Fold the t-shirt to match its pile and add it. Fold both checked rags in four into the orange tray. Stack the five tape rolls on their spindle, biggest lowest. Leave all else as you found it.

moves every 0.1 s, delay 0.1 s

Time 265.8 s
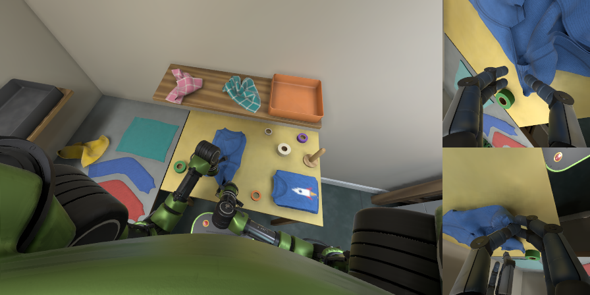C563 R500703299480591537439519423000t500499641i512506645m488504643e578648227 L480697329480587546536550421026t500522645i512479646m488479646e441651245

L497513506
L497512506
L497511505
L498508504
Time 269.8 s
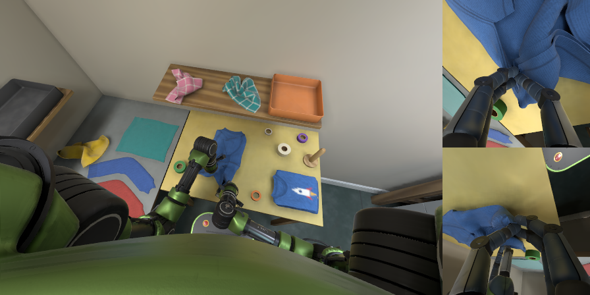C563 R500703299480591537439519423000t500499641i512506645m488504643e578648227 L480706330483593531539535415000t500506647i512497647m488493648e444652250

hold
hold
hold
hold
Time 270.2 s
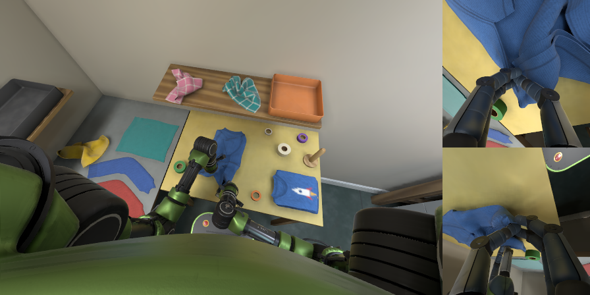C563 R500703299480591537439519423000t500499641i512506645m488504643e578648227 L480706330483593531539535415000t500504646i512501645m488493647e444652250

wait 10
L500497499501502500500
L499495498502503499500
L498491496503506499500
L498488495504508498500
L497485493505510498500
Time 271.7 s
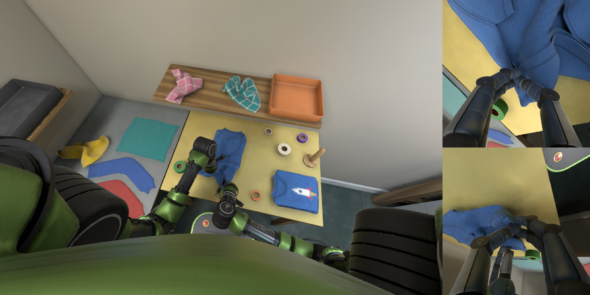C563 R500703299480591537439519423000t500499641i512506645m488504643e577648227 L480704330485593534536537414000t500504646i512501645m488493647e443652248

L496484492506512498500
L494485491506514499500
L494487491505515499500
L494489491505516499500
